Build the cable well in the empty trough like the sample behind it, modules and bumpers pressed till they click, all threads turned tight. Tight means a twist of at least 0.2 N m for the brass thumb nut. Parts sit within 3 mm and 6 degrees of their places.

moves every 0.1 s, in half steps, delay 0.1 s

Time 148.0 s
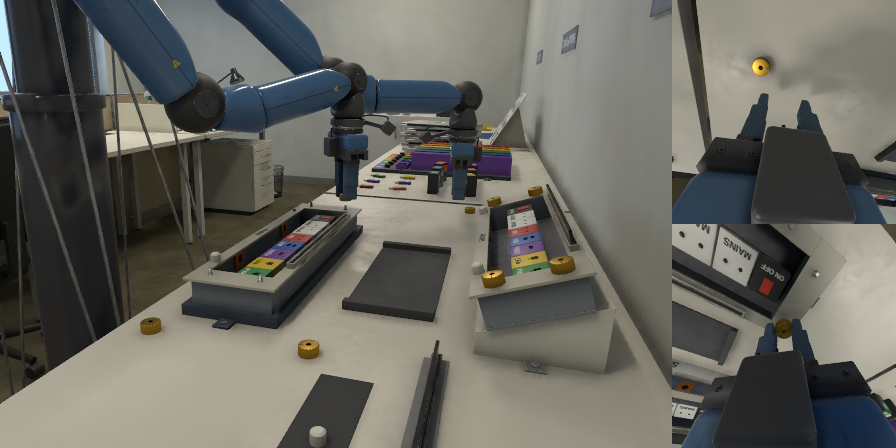C516 R506564512500600500458500591024e443514463 L575572554500600500483500401044e496504544

R500514500
R498514501
R500512500
hold
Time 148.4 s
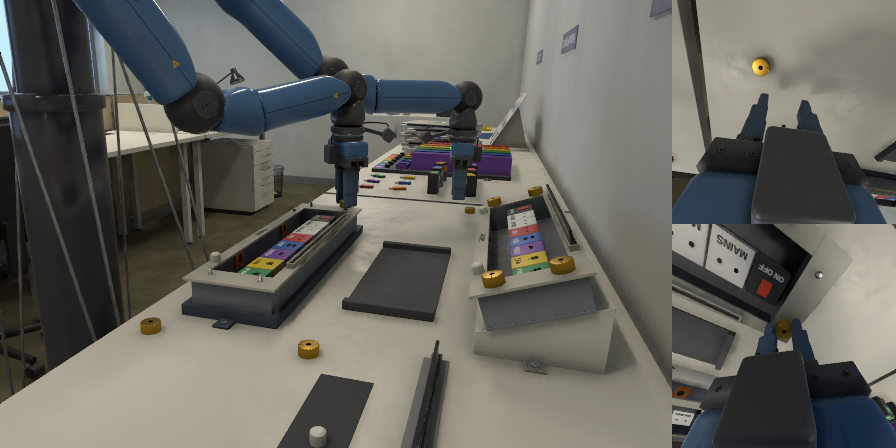C516 R506568512500600500458500591024e443514463 L575572554500600500483500401044e496504544

R500502500
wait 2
R500502500500546500500
R500502500501592502500
R500502500501608502500
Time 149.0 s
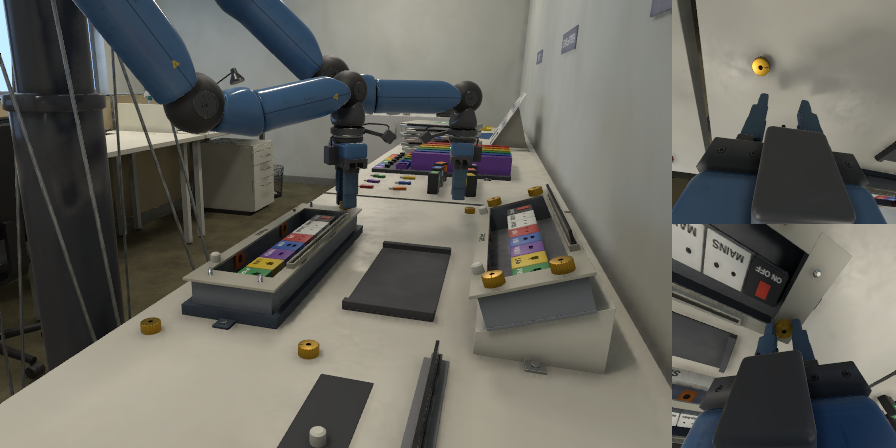C516 R506568512500600500471500596024e443514463 L575572554500600500483500401044e496504544

R498502501500610500500
R498502501500610500500
R498502501500610500500
R498502501500610500500
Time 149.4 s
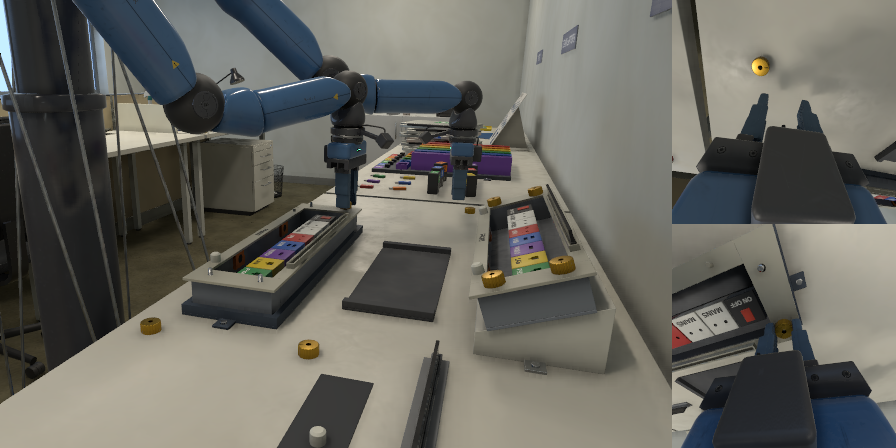C516 R506568511500600500551500586024e443514463 L575572554500600500483500401044e496504544

R498502501501610502500
R499502503501612502500
R499502503500610500500
R499502503500610500500
